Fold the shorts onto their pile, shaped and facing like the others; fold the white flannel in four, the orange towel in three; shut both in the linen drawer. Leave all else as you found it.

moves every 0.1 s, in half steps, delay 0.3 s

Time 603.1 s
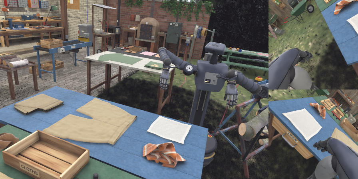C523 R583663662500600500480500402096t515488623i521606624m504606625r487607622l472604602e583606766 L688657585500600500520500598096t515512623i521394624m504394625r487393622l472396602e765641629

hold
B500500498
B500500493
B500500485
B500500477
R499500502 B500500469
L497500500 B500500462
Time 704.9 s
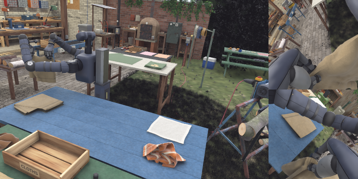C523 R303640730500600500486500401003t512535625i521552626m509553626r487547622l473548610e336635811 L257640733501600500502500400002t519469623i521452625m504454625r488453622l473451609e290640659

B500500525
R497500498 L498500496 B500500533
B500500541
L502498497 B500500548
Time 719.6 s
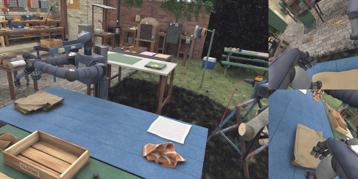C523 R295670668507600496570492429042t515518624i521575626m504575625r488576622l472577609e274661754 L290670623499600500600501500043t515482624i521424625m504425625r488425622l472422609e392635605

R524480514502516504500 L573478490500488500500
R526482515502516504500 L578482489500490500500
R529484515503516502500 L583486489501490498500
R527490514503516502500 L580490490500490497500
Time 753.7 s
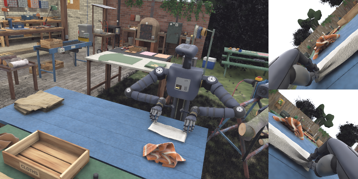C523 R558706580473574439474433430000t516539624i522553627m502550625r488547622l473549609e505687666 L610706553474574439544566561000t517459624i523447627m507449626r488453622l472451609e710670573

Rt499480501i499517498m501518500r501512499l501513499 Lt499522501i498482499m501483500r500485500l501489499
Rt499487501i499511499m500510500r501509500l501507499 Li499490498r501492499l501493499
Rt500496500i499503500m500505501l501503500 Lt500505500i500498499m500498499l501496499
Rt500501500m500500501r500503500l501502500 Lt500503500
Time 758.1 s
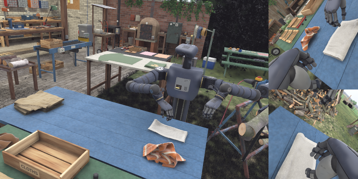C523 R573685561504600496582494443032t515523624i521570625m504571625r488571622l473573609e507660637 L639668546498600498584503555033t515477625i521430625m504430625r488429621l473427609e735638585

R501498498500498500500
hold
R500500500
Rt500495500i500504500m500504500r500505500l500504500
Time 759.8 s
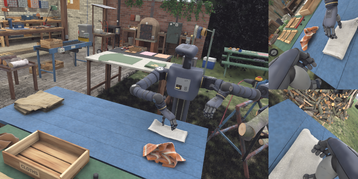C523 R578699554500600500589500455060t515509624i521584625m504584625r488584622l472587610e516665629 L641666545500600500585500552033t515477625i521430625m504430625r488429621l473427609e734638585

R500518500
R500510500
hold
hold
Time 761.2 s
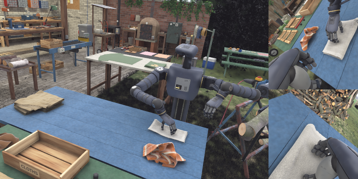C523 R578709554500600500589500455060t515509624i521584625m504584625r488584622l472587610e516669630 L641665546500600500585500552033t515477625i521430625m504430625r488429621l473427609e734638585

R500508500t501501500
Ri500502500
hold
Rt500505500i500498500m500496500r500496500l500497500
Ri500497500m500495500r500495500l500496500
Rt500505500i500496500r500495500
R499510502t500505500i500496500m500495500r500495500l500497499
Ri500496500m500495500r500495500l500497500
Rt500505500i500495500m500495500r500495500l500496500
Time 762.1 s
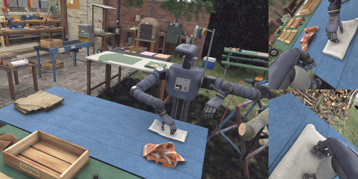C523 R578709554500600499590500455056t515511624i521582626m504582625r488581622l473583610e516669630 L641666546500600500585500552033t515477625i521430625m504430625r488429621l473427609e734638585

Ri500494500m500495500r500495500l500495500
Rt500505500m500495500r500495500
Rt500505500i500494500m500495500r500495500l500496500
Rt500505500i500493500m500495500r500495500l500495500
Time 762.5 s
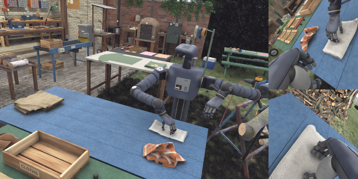C523 R578709554500600499590499455049t515514624i521579626m504577625r488575622l473579609e516669630 L641665546500600500585500552033t515477625i521430625m504430625r488429621l473427609e734638585

Rt500505500i500493500m500495500r500495500l500495500
R497508500t500505500i500493499m500495500r500495500l500495500
Rt500506500i500492499m500495500r500495500l500495500
Rm500495500r500495500l500495500
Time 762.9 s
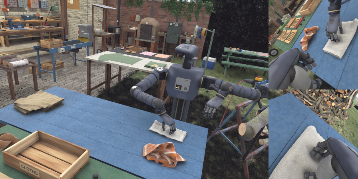C523 R579709554500600499590500455042t515516625i521574626m504573625r488570622l472574609e516669630 L641666546500600500585500552033t515477625i521430625m504430625r488429621l473427609e734638585

Rt500506500i500495500m500496500r500494500l500495500
Rt500507499i500495500m500496500r500494500l500495500
R499510502t500507499i500495500m500496500r500494500l500495500
Rt501507500i500494500m500496501r500494500l500495500
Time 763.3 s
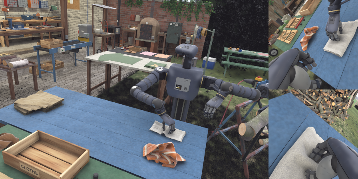C523 R578709554500600499589500455031t515520625i521566625m504566625r488563622l472567609e516669630 L641666546500600500585500552033t515477625i521430625m504430625r488429621l473427609e734638585

Ri500494500m500496501r500494500l500495500
Rt501506500i500494500m500496500r500494499l500495500
Rt500508500i500493500m500495500r500494499l500494500
R497510500t500509499i500492499m500495500r500494500l500494500
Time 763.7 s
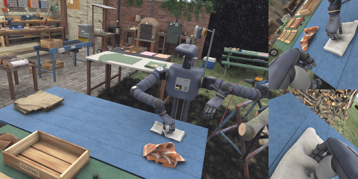C523 R578709554500600499589500455021t514525625i521562626m504561625r488556622l472561609e516669630 L641665546500600500585500552033t515477625i521430625m504430625r488429621l473427609e734638585

Rt500504499i500496499m500495500r500495500l501494500
R496510502m500494500l501494500
Rm500494499
Rm500493499
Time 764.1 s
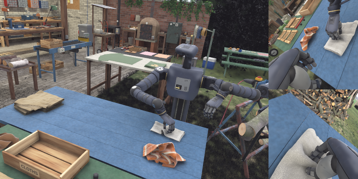C523 R578709554500600499590500455015t515527626i521558627m504557626r487550622l472554609e516669630 L641665546500600500585500552033t515477625i521430625m504430625r488429621l473427609e734638585

Rt501514497i500493498m500497498r500501500l500501500
Rt503530490i499484494m500493496
Rt505544480i499477489m501489493l500501500
Rt506544477i498476488m501488493r500499500
Rt506540479m501488494
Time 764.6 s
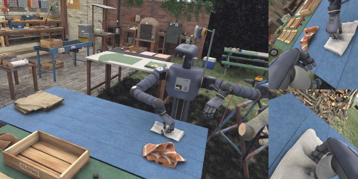C523 R579709554500600499590500456014t514526625i521557626m504554626r487548622l473549609e516669630 L641666546500600500585500552033t515477625i521430625m504430625r488429621l473427609e734638585

Ri499476489m500487494l500499500
Rt505540479r500498499
R500510500i497475488m500486493
Rt505542478i498475488m502486493
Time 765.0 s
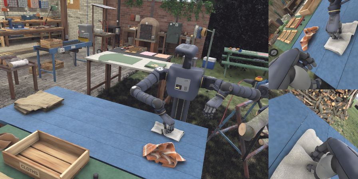C523 R578709554500600499590500455005t516534623i521554625m505554625r487549622l473550609e516669630 L641665546500600500585500552033t515477625i521430625m504430625r488429621l473427609e734638585

Ri497474488m503486494
Rm502486493
Ri497474487
R499510504t504544477m496486493
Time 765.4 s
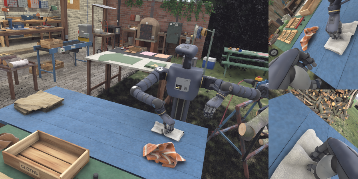C523 R578709554500600499589500455004t516534624i521554626m506553625r487548622l472549609e516669630 L641665546500600500585500552033t515477625i521430625m504430625r488429621l473427609e734638585

hold
R499510502
Rt505544476i497474487m499485492
hold
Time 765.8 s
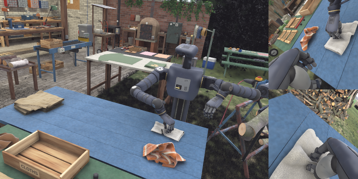C523 R578709554500600499589500455004t516533624i522553626m507552626r487547622l472549609e516669630 L641665546500600500585500552033t515477625i521430625m504430625r488429621l473427609e734638585

hold
hold
hold
hold
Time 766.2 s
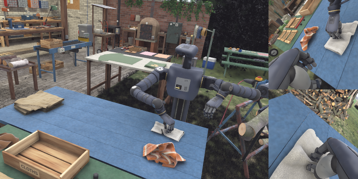C523 R578709554500600499589500455004t516534624i521553626m507552626r487547622l472549609e516669630 L641665546500600500585500552033t515477625i521430625m504430625r488429621l473427609e734638585

R499508502
hold
R499510502
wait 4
R501496498
R503488500
R507478497
R509466497
R512456494501500498500
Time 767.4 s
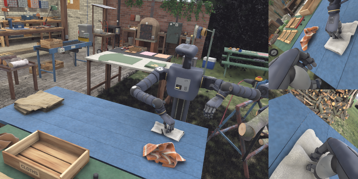C523 R578708554500600500589500455004t516534625i521553626m507552626r487547622l472549609e516669630 L641666546500600500585500552033t515477625i521430625m504430625r488429621l473427609e734638585

R515452493500500497500
R517452490497500493500
R520452489494500488500
R521452490493500485500
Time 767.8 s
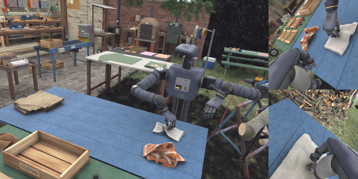C523 R580701553500600500590500455004t516534624i521553626m507552626r487547622l472549609e517666628 L641666546500600500585500552033t515477625i521430625m504430625r488429621l473427609e734638585

R524454490493500485500
R522458489493500485500m498485492
R522462489493500485500
R518468491493500483500i497472486m499484492
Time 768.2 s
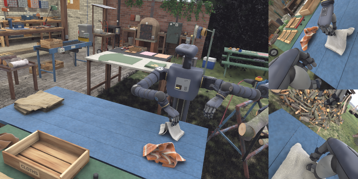C523 R585690550509599496589490456004t516534624i521553626m507552626r487547622l472549609e518664626 L641666546500600500585500552033t515477625i521430625m504430625r488429621l473427609e734638585

R517472493491500482500t506544476e499508504
R515476493489500480500e498512506
R515476493489500480500e500516507
R512480494490500479500m503483491
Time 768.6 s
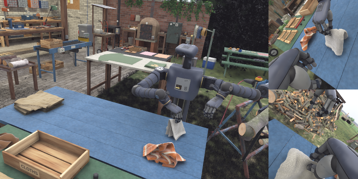C523 R590682548521597491587477457003t516535624i521554627m503552627r487547622l472549609e520664625 L641666545500600500585500552033t515477625i521430625m504430625r488429621l473427609e734638585

R512480494490500479500
R511486495489500480500m503483491
R509488497490500483500t506544476i496470485
R507494497493500485500
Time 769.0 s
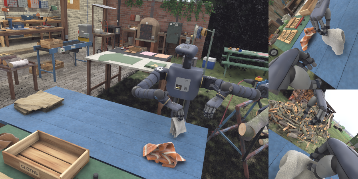C523 R594677546536592484582461459003t516535624i522555627m502552627r487547622l472549609e520667627 L641666545500600500585500552033t515477625i521430625m504430625r488429621l473427609e734637585

R504494498495500489500
Rm503482490
hold
hold
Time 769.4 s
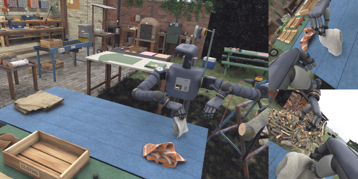C523 R596675545546586478577449462003t516536624i522555627m502553628r487547622l472549609e521672628 L641666546500600500585500552033t515477625i521430625m504430625r488429621l473427609e734637585

hold
hold
hold
hold
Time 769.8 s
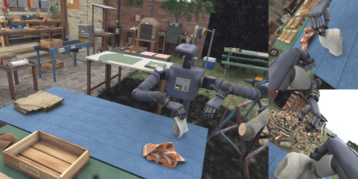C523 R596674545547585478577448462003t516536624i523555627m504553628r487547622l472549609e521673629 L641666545500600500585500552033t515477625i521430625m504430625r488429621l473427609e734637585

hold
hold
hold
hold
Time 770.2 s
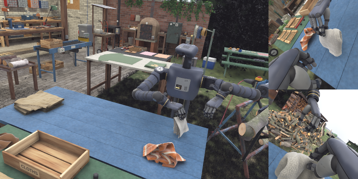C523 R596674545547585478577448462003t516536624i523555627m504553628r487547622l472549609e521673629 L641666545500600500585500552033t515477625i521430625m504430625r488429621l473427609e734637585

hold
hold
hold
hold
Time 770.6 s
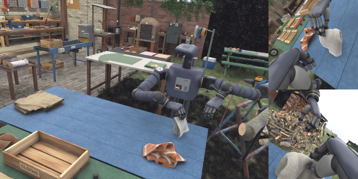C523 R596674545547585478577448462003t516536624i523555627m504553628r487547622l472549609e521673629 L641666545500600500585500552033t515477625i521430625m504430625r488429621l473427609e734637585

hold
hold
hold
hold
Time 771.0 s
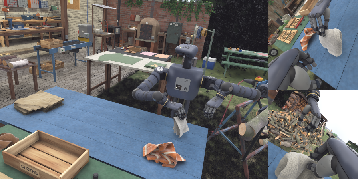C523 R596674545547585478577448462003t516536624i523555627m504553628r487547622l472549609e521673629 L641666545500600500585500552033t515477625i521430625m504430625r488429621l473427609e734637585

hold
hold
hold
R500508500496500495500
R499516502494500491500
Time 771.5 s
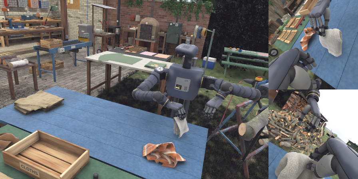C523 R596674545547585478577448462003t516536624i523555627m504553628r487547622l472549609e521673629 L641666545500600500585500552033t515477625i521430625m504430625r488429621l473427609e734637585

R496524502494502488500
R496528502491502484500
R493532503491500482500
R489532505493500483500
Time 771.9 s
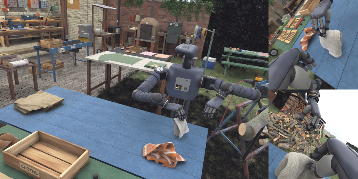C523 R596676545550583475574444463003t516537624i523555627m504553628r487547622l472549609e521676630 L641666545500600500585500552033t515477625i521430625m504430625r488429621l473427609e734637585

R484528509494500488500
R476524513
R466520518498500496500
R458518522e480512532
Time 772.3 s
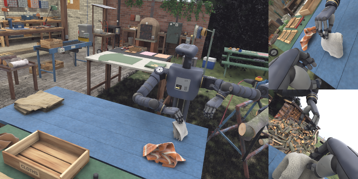C523 R595683546560574470566433466003t516537624i523556627m504554628r487547622l472549609e523686635 L641666545500600500585500552033t515477625i521430625m504430625r488429621l473427609e734637585

R457520524500500497500e479510534
R458522522500500497500e483510532
R462524520
R465526519
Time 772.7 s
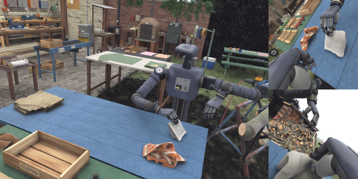C523 R588687549561573469565431468003t516537624i523556627m504554628r487547622l472549609e521690642 L641666546500600500585500552033t515477625i521430625m504430625r488429621l473427609e734638585

R464526516
R467526516
R467528516
R467528516
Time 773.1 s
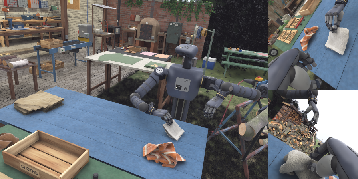C523 R579692554562572469564430468003t516537624i523556627m504554628r487547622l472549609e518692648 L641666545500600500585500552033t515477625i521430625m504430625r488429621l473427609e734638585

R469526517
R469526517500500503500
R470524515502500504500
R474522513
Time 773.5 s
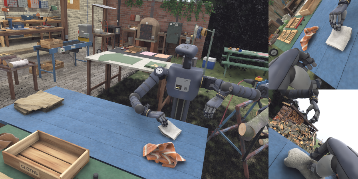C523 R572698557562572469564430468003t516537624i523556627m504554628r487547622l472549609e516694653 L641666545500600500585500552033t515477625i521430625m504430625r488429621l473427609e734638585

R478518511502500501500
R484512509500500503500
R492506504
hold
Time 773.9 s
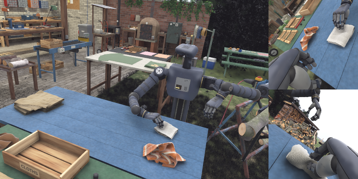C523 R565704560561573470565432467003t516537624i523556627m504554628r487547622l472549609e515695657 L641666546500600500585500552033t515477625i521430625m504430625r488429621l473427609e734638585

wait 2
Rt504538480i496473488m501484491r500502500l499502500
Rt501519492i498492497m500497495r500509501l498509501
Rt499495499i499509499m500514499r499517501l498519501
Rt499485500i499515499m500514498r500517500l500520500
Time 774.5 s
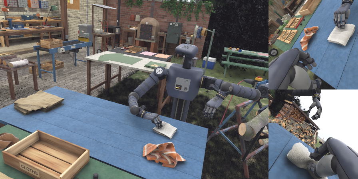C523 R564705561560574470566433467003t516537624i523556627m504554628r487547622l472549609e514695658 L641666546500600500585500552033t515477625i521430625m504430625r488429621l473427609e734638585

Rt499482500i499517498m500515498r501512499
Rt499484500i499512497m500509498r501510499l502507499
Rt500495500i500503499m500504499l501504499
Rt500501501i500498500
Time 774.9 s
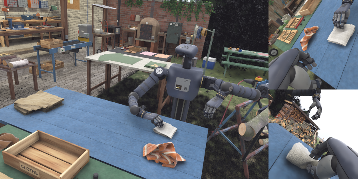C523 R564705561560574470566433467022t516529624i521566626m504566626r487564622l471568610e514695658 L641666546500600500585500552033t515477625i521430625m504430625r488429621l473427609e734638585

Rm500499500
Rt500502500
hold
hold
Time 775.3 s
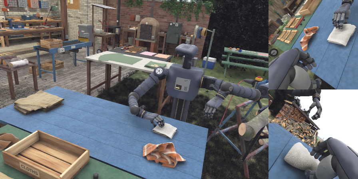C523 R564705561560574470566433467037t515521624i521573625m504572625r487572621l472574609e514695658 L641666546500600500585500552033t515477625i521430625m504430625r488429621l473427609e734638585

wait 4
R496500502502500504500 L494504501500506500500t500508500i500492500m500492501r500491500l500492500
R491498503504500505500 L490508500501512498500t500514500i500486500m500486501r500486500l500487500
R487494505504500508500 L484512499501518498500m500487500
R483494507505500511500 L480516498501524498500
R482490509506500512500e476474503 L474522499501528498500l500497500
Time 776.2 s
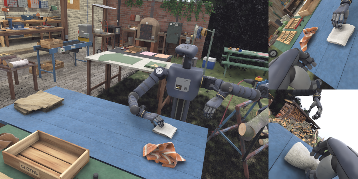C523 R563705561559575470567434466035t515522624i521572625m504572625r487572621l472574609e514694658 L640666546500600500587500550040t515481625i521426626m504426625r488425621l472423609e734638585

R482488509508500513500 L472528498501530498500
R482482509509502516500 L470532498502532497500
R483478510507504517500 L468536497501532496500
R482474512507504517500 L467538494500532497500
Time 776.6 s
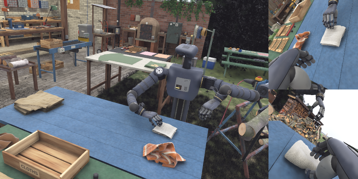C523 R559703563553581474572441464034t515522624i521572625m504572625r487572621l472574609e510691659 L635670545502600500594498533060t515491625i521416625m504415625r488416621l472413609e730639581

R481474513509504516500 L466538493500530497500
R483474515510512514500 L461536493500528497500
R483476517511520512500 L458536490501528496500
R483476525509524511500 L456536489499526494500e449508472
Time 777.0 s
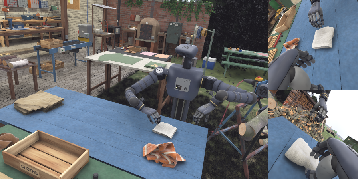C523 R555699565542588478578453459034t515522624i521572625m504572625r487572621l472574609e505684660 L628678544504600501599496510061t515491625i521416625m504415625r488416621l472413609e723642575

R484476530509526511500 L455534488498526496500e442508472
R489476534511528512500 L453532487498526496500e444512476
R490476535511528512500 L455534488500524497500e443512477
R496478534512528511500e479466530 L460534491500524497500
